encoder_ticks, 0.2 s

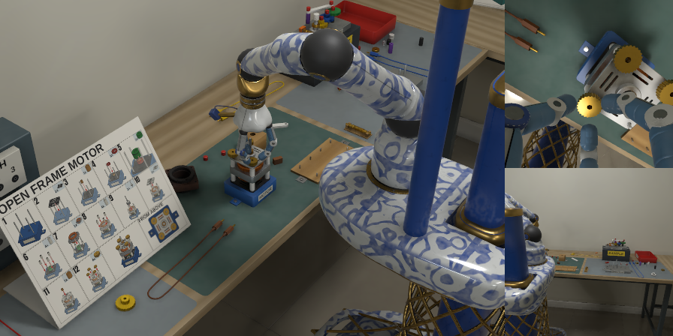R joints -81 47 -75 126 58 57 55, 393 137 152, 0 1 -100, 10 -100 -1, 29, tips 0 -22 146, 20 11 147, -19 11 146. Torso joints 581. Base. Camera -522 1297 1257, 49 -62 -61, -79 -62 0
1124,2578,1192,3482,2710,2694,2675,29,0,-22,146,20,11,147,-19,11,146,581,0,0,2048

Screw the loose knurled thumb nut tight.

1098,2545,1205,3494,2668,2634,2515,24,0,-19,146,17,10,147,-16,9,146,582,0,0,2048
